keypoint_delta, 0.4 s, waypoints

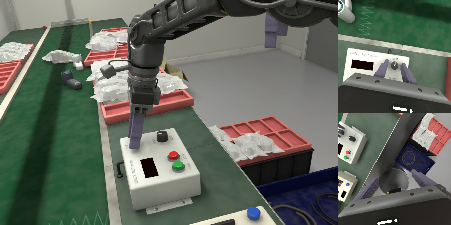R 244 179 717, 0 100 0, 51 0 86, 110. L -117 382 626, -24 97 -4, -18 0 98, 42. Camera 1227, -4 45 89, 100 8 0

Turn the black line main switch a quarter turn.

R500500500 L500501500505500471494499528
